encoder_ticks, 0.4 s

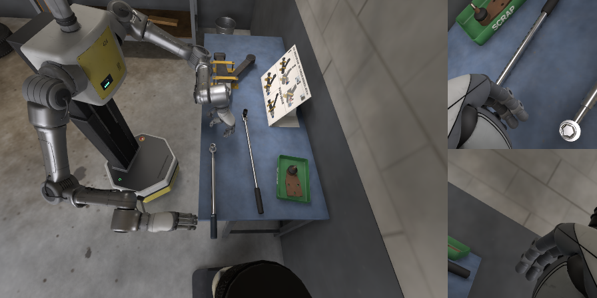R joints -3 38 10 111 58 -32 -10, 623 -467 149, 64 22 -74, 74 9 67, 54, tips 13 16 134, 25 86 135, 7 86 135, -11 86 131. L joints 62 21 -55 93 53 -101 68, 627 -14 155, -43 4 -90, -90 5 43, 65, tips 12 -10 134, 25 -91 135, 7 -91 135, -11 -92 131. Torso joints 787. Base. Camera 746 -612 1025, -7 50 -87, 97 25 7
2015,2479,2166,3313,2704,1684,1933,54,13,16,134,25,86,135,7,86,135,-11,86,131,2749,2286,1427,3112,2647,903,2818,65,12,-10,134,25,-91,135,7,-91,135,-11,-92,131,787,0,0,2048

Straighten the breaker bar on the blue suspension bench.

2016,2479,2166,3311,2705,1685,1932,54,13,16,134,25,86,135,6,86,135,-11,86,132,2707,2352,1422,3091,2531,974,2849,64,12,-11,134,25,-92,135,7,-91,136,-11,-91,131,787,0,0,2048
